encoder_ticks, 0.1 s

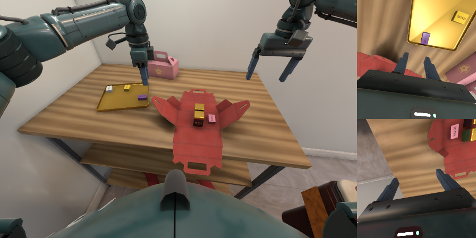R joints 117 48 -103 82 -74 99 -138, 509 -303 962, 0 -1 -100, 15 99 -1, 98. L joints 103 17 -95 59 101 -96 -44, 582 118 918, 1 0 -100, 100 8 1, 42. Torso joints 248. Base. Head -1 46. Camera 110 -2 1177, 69 -1 -72, -2 -100 0
3374,2596,872,2982,1205,3174,477,98,3223,2244,970,2715,3199,961,1551,42,248,0,0,2048,2035,2573

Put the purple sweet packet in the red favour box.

3374,2596,872,2982,1205,3175,476,98,3190,2269,965,2687,3175,983,1525,42,248,0,0,2048,2036,2572
